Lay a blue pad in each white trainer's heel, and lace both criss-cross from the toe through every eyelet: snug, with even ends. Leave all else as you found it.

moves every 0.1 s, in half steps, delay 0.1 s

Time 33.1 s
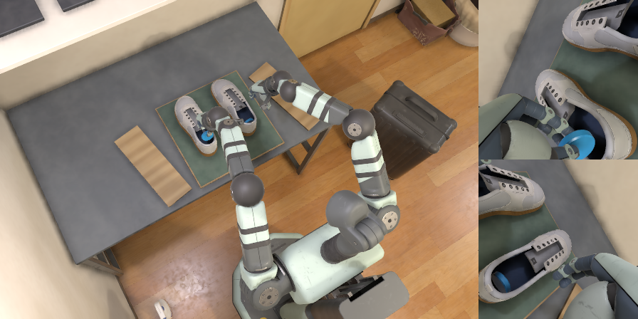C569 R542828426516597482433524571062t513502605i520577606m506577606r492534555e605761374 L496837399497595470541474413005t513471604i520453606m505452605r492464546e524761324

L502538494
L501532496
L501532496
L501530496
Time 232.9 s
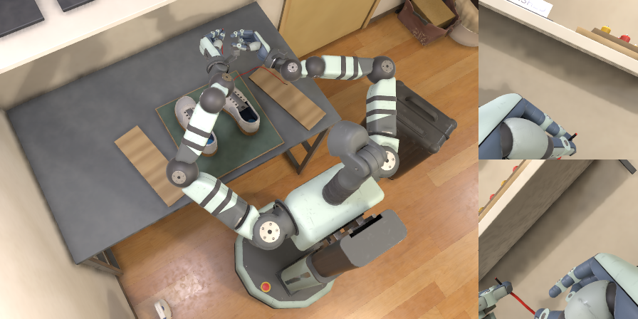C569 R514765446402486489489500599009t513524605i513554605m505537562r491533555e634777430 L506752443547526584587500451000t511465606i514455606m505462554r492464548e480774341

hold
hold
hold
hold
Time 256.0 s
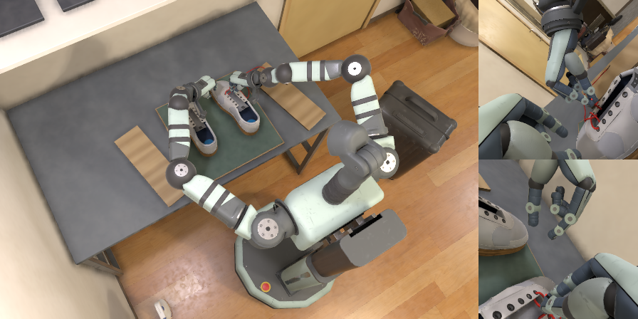C569 R518843446482598495417488555000t512536605i514543605m505537557r491534551e611768425 L499833440522595522441530425009t513476605i513445606m505463562r492466555e478790344

R508472509482514522500m500500499
R510468510478518526500t501509497
R510462510479520529500e546522517
R511454509479520529500r500501499e545520514
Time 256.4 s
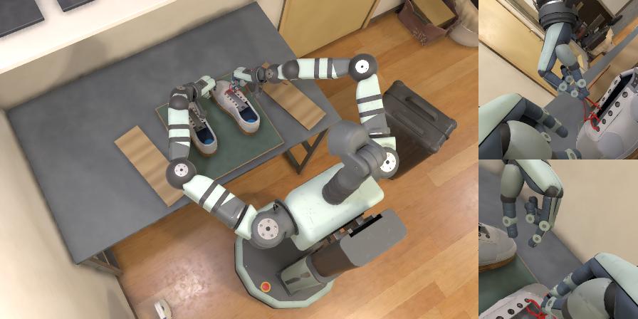C569 R519839447471595488423484562000t512536605i514543605m505537556r491534550e618770427 L499833440522595522441530425009t513476605i513445606m505463562r492466555e478790344

R509444508477518528500i501492497e542512509
R507430504478518526500m500500499e537498502
R506416499478518526500t501510497i501491497e534494500
R504408498477518528500
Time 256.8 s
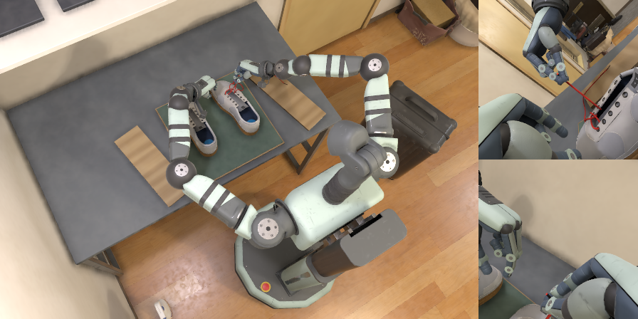C569 R520827449448582478438481576000t512536605i514543605m505537556r491535549e628772429 L499833440522595522441530425009t513476605i513445606m505463562r492466555e478790344

R504406498477518528500
R506406499478518526500i502490497r500500499
R504406498478518526500m500500499
R504408498479520529500
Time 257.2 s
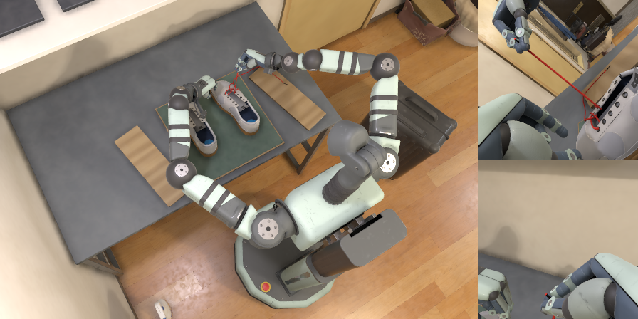C569 R520807449430567474452483586000t512535605i514542605m505537555r491535549e635769428 L499833440522595522441530425009t513476605i513445606m505463562r492466555e478790344

R503408497479520529500
R505408497478518526500
R504406495478518526500e505488494
R504408495478518526500
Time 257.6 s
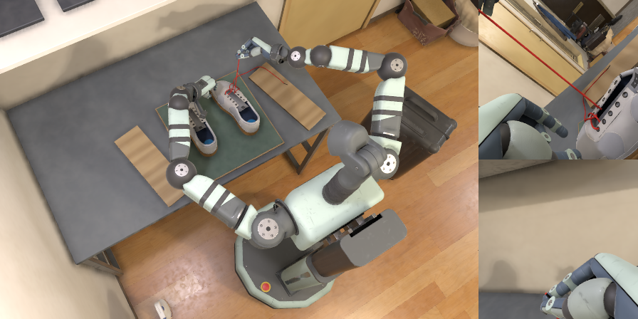C569 R520787449415547476468490594000t512536605i515542605m505537554r491535548e639766426 L499833440522595522441530425009t513476605i513445606m505463562r492466555e478790344

R503412497478518526500
R503424497486514520500
R501438496493508512500
R501454498496504505500
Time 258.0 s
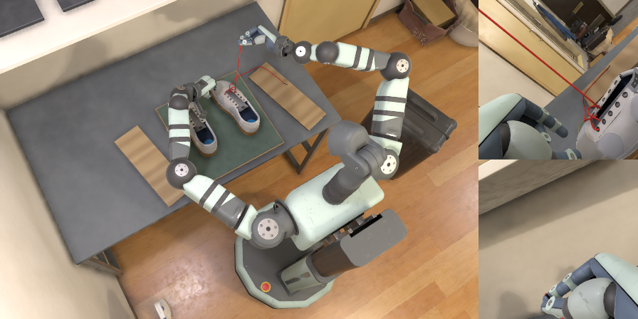C569 R520769449406528481480499598000t512536605i515542605m505537554r491535548e640762424 L499833440522595522441530425009t513476605i513445606m505463562r492466555e478790344

R501466498
R501480498
hold
hold
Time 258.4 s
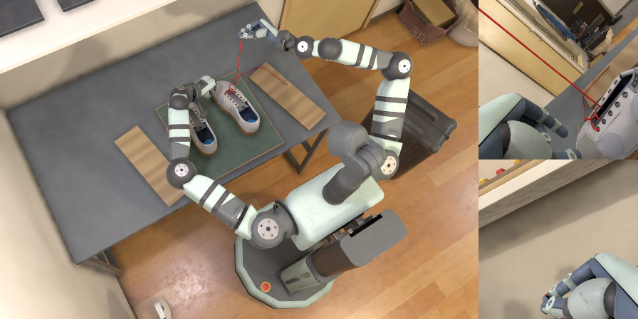C569 R520762449405526483482500598000t512536605i515542605m505537554r491535548e639759422 L499833440522595522441530425009t513476605i513445606m505463562r492466555e478790344

hold
hold
hold
R501500496
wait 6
R501494498
R501492498
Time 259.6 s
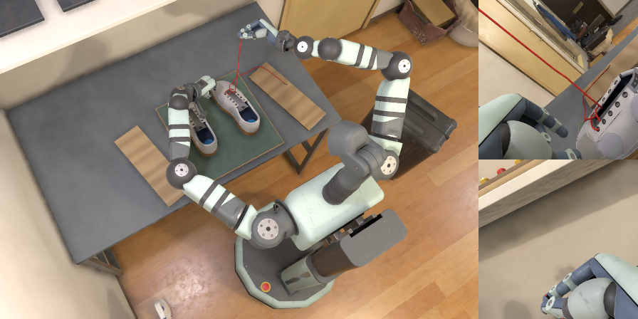C569 R520762448405526483482500598000t512536605i515542605m505537554r491535548e639759422 L499833440522595522441530425009t513476605i513445606m505463562r492466555e478790344

hold
R503496500
R505500512
R507504532
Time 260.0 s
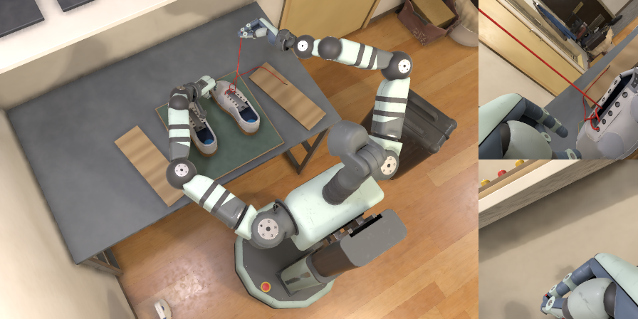C569 R520761449405526483482500598000t512536605i515542605m505537554r491535548e638759422 L499833440522595522441530425009t513476605i513445606m505463562r492466555e478790344

R512512561
R514518587
R518522603503498500500
R519526606504494498500
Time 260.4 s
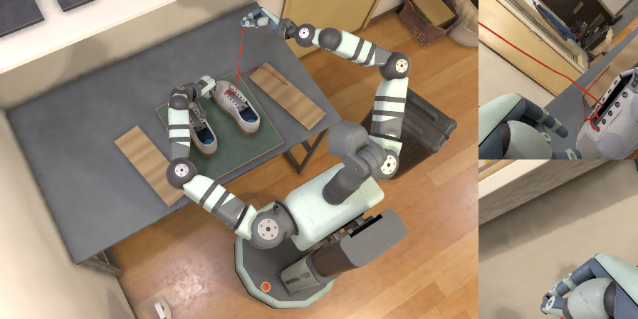C569 R522764463405526482482500598000t512536605i515542605m505537554r491535548e639762424 L499833440522595522441530425009t513476605i513445606m505463562r492466555e478790344

R517532605508488496500
R515542601515484494500
R513554588519480492500
R513566573520476491500
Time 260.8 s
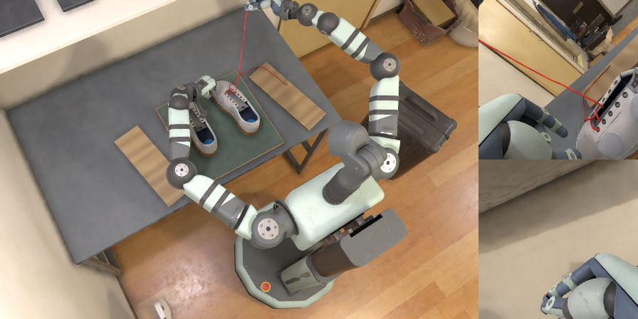C569 R526772485408531476473493596000t512536605i515542605m505537554r491535548e634768427 L499833440522595522441530425009t513476605i513445606m505463562r492466555e478790344

R509582536523474491500
R507592498523472491500
R506598471525472489500
R508598462525472489500
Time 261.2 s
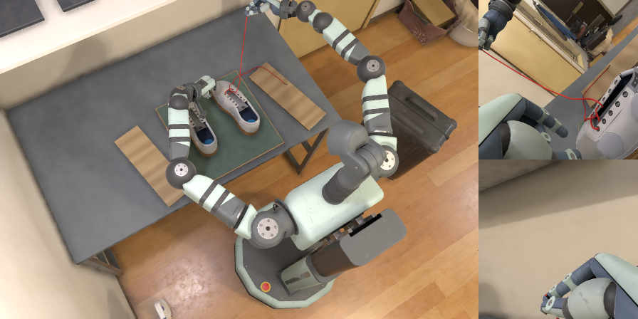C569 R528790491417542465454481587000t512536605i515542605m505537554r491535548e627778431 L499833440522595521441530425009t513476605i513445606m505463562r492466555e478790344

R509594464523472491500
R514582470523472491500
R522570477525472489500
R528556482525470489500
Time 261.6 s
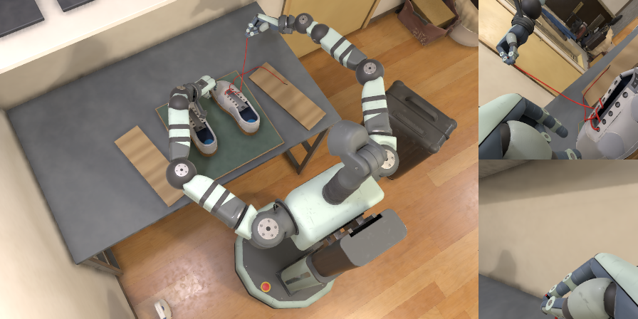C569 R530809484428555458436471571000t512536605i515542605m505537554r491535548e629785432 L499833440522595522441530425009t513476605i513445606m505463562r492466555e478790344

R533544486525470489500
R536540488525470489500
R539534491525472489500
R539534491525472489500
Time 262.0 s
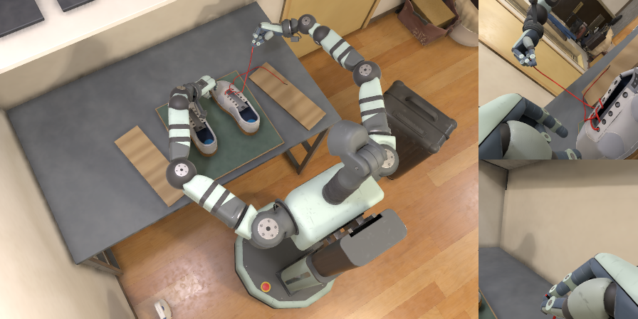C569 R537820482442568455421466550000t512536605i515542605m505537554r491535548e627788433 L499833440522595522441530425009t513476605i513445606m505463562r492466555e478790344

R539532491525472489500
R540534489523472488500
R539534488526470488500
R539534488525470489500
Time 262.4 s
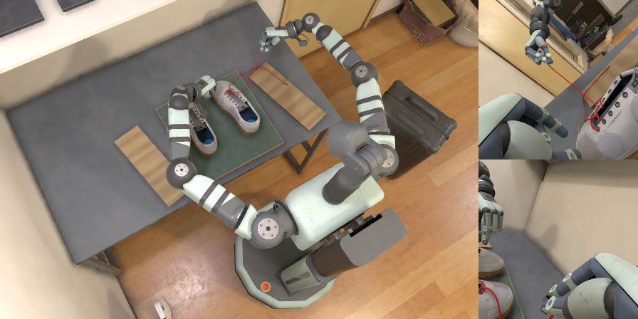C569 R545827481455579457411466530000t512536605i515542605m505537554r491535548e626790433 L499833440522595522441530425009t513476605i513445606m505463562r492466555e478790344

R537536487525472489500
R538538485525472489500
R538540482525472489500e500500500
R539542481523472488500e503494500
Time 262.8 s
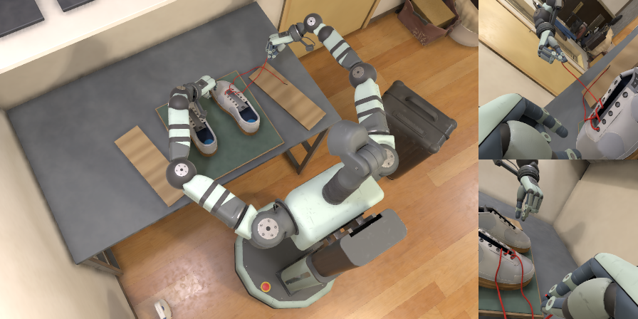C569 R554836479472590466404471502000t512536605i515542605m505537554r491535548e625791433 L499833440522595522441530425009t513476605i513445606m505463562r492466555e478790344

R540544476523472488500
R540550473526470488500
R537554468525472489500
R535556464522474489500
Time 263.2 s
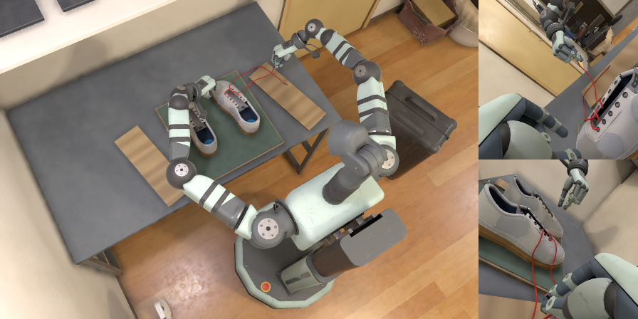C569 R563847475486597478404481478000t512536605i515542605m505537554r491535548e627788433 L499833440522595522441530425009t513476605i513445606m505463562r492466555e478790344

R533556463520476491500
R532556461520478491500
R532556461519478492500
R531554463518478491500
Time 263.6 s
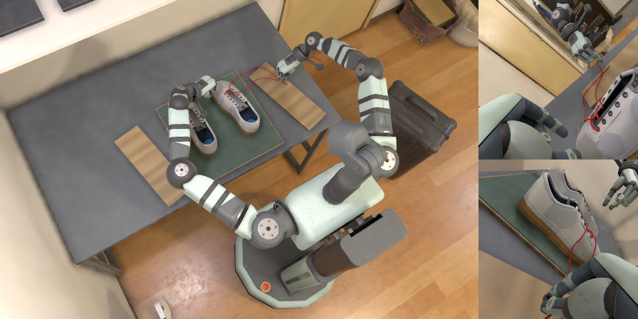C569 R570859468495599491409492460000t512536605i515542605m505537554r491535548e627781431 L499833440522595521441530425009t513476605i513445606m505463562r492466555e478790344

R524544471514482493500
R518530478509488495500
R510516488505494497500
hold
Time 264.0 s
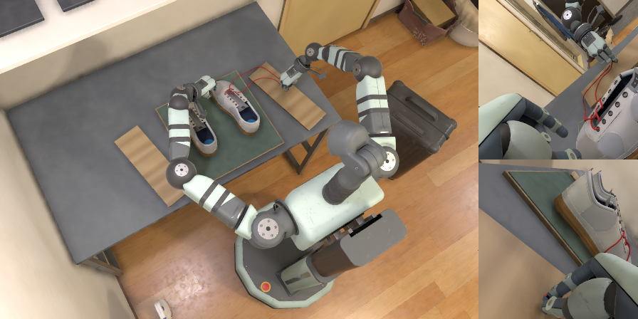C569 R574867463500600499414499450000t512536605i515542605m505537554r491535548e624778430 L499833440522595522441530425009t513476605i513445606m505463562r492466555e478790344

hold
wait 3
R500496497
hold
hold
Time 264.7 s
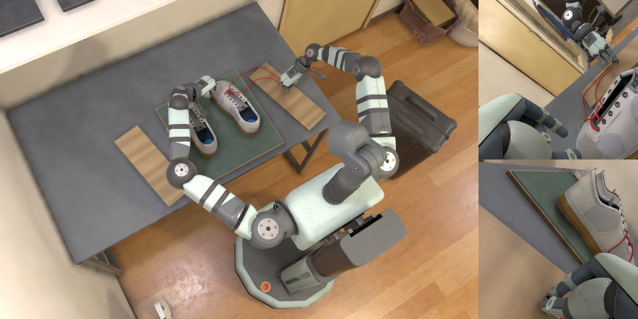C569 R574868463500600500414500449000t512536605i515542605m505537554r491535548e624777430 L499833440522595522441530425009t513476605i513445606m505463562r492466555e478790344

hold
R500500490
R500500482
R501500477
R501500477
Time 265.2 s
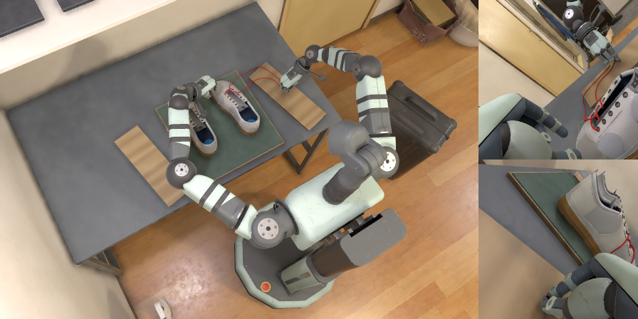C569 R574868461500600500414500449000t512536605i515542605m505537554r491535548e623776430 L499833440522595522441530425009t513476605i513445606m505463562r492466555e478790344

R503498484
hold
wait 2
Rt501509498i500493498
Rt501497501i499507502m500500501
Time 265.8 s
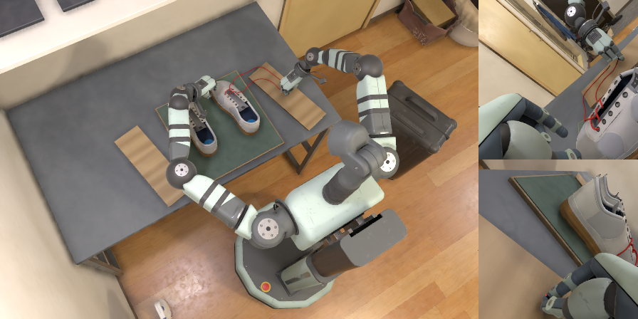C569 R574868458500600500414500449000t512536605i515542605m505537554r491535548e623774429 L499833440522595522441530425009t513476605i513445606m505463562r492466555e478790344

Rt499477502i497526502m500500504r500499502
Rt499463500i498538501m500500505r500499504
Rt501460498i499537498m500500505r500499505
Rm500500505r500500505
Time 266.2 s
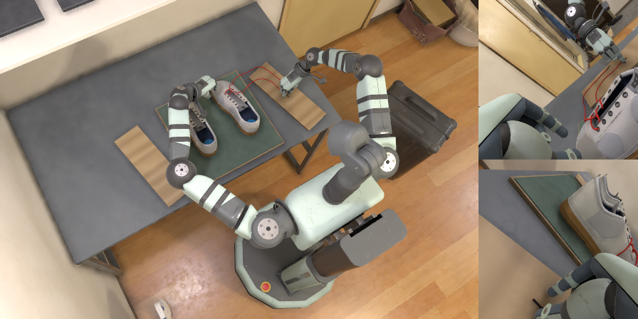C569 R574868458500600500414500449019t511518608i513562608m505537558r491535550e623774429 L499833440522595522441530425009t513476605i513445606m505463562r492466555e478790344

Rt501485496i500514496r500500504
Rt501493498
hold
hold
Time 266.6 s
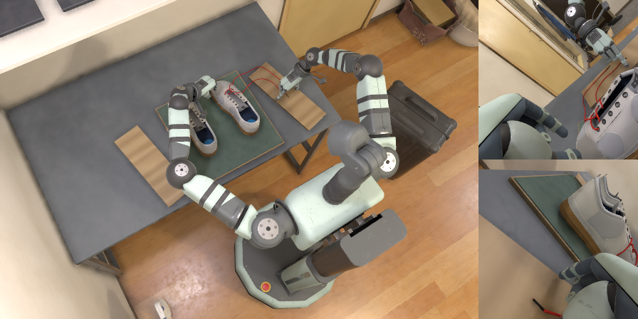C569 R574868458500600500414500449057t512491604i513586605m505537562r491534555e623774429 L499833440522595522441530425009t513476605i513445606m505463562r492466555e478790344

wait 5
R500496500t500507501i500498500
R499492502502498501500t500510499i500494498
R499484504502494501500t500512495i500492494
R501476508500492500500t499511489i500491489
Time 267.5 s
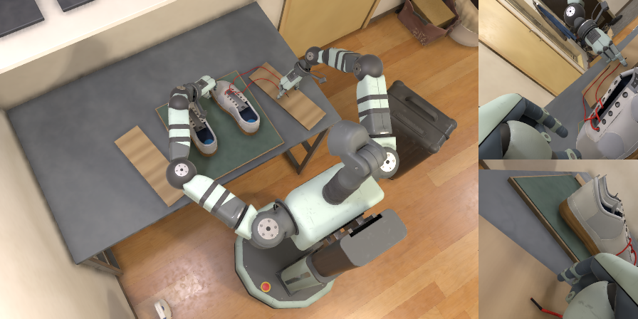C569 R574867459500600500414500448048t513497604i513580606m505537562r491534556e623774429 L499833440522595522441530425009t513476605i513445606m505463562r492466555e478790344

R500468513500490500500t500511488i500492487
R500462516500488500500t500510491i500491491
R499462520500484500500t501511496i501491496
R499466523500482500500t501510498i501490499
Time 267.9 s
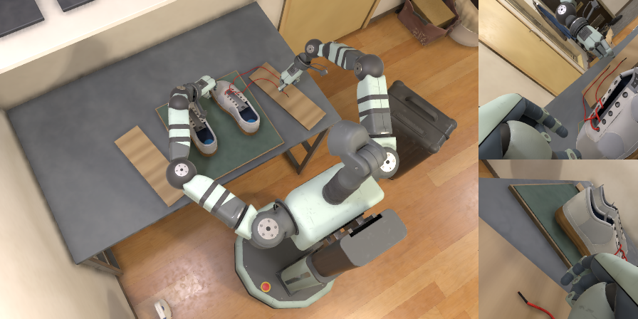C569 R574860462500600500419500442028t513511591i513568592m505537562r491534556e623774429 L499833440522595522441530425009t513476605i513445606m505463562r492466555e478790344

R498480524500480500500t501505499i501495500
R499494523500482500500i501495500
R499508523500482500500i501496500
R500514518500484500500i500496500
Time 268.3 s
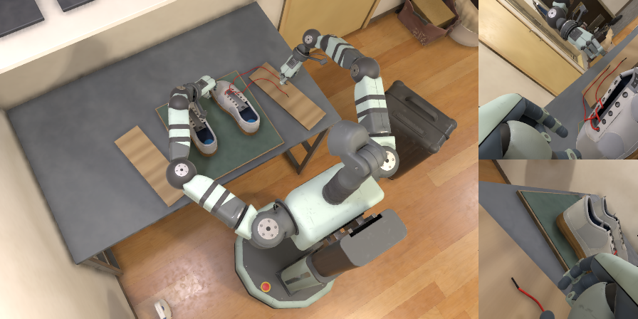C569 R574857468500600500427500431018t514518590i514560592m505537562r491534556e623780431 L499833440522595522441530425009t513476605i513445606m505463562r492466555e478790344

R501516514500488500500t500502500
R500512510500490500500t500504500
R501508506t499501500i500498499
R502504501500496500500t500503499i501496498m500500497r500500498
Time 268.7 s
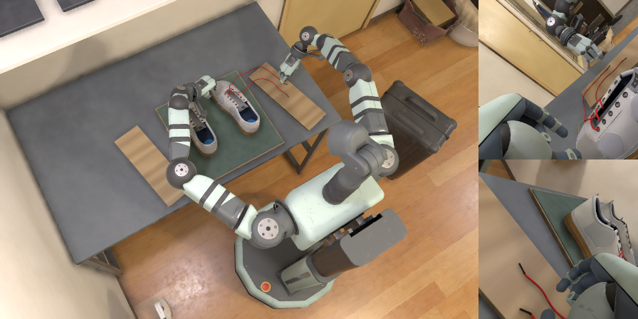C569 R574861472500600500434500425014t514520590i514557592m505537562r491534556e621791432 L499833440522595522441530425009t513476605i513445606m505463562r492466555e478790344

R501500498t500502500i500501500m500499500r500499500
Rt500501500i500499500
Rt500500501i499502501m500500502r500500501
hold
hold
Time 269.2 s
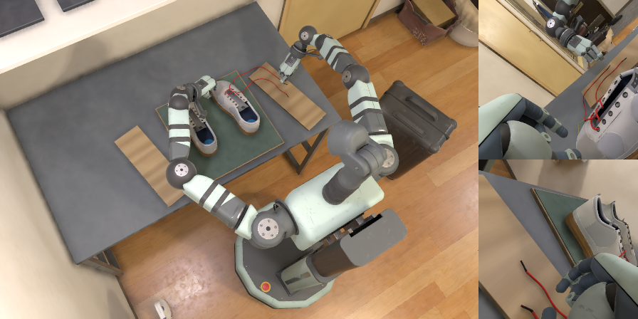C569 R574861472500600500435500424012t514522591i514556591m505536563r491534556e620793432 L499833440522595522441530425009t513476605i513445606m505463562r492466555e478790344

hold
hold
R502498494
hold
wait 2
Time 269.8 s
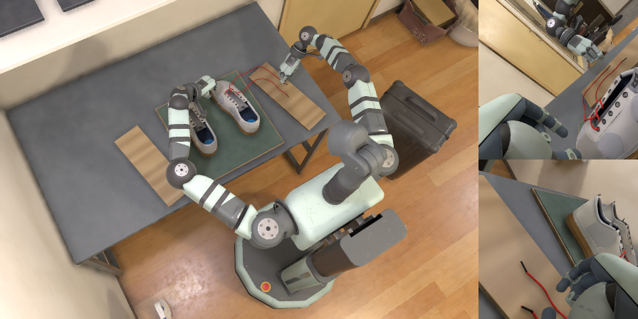C569 R574861472500600500435500424012t514522591i514557591m505536563r491534556e620793432 L499833440522595522441530425009t513476605i513445606m505463562r492466555e478790344

R501514498t500503500i500497500
R503532500t500503499i500498499m500500499r500500499
R503544500t500501500i500499500r501500500
R503544500501502498500i500499500
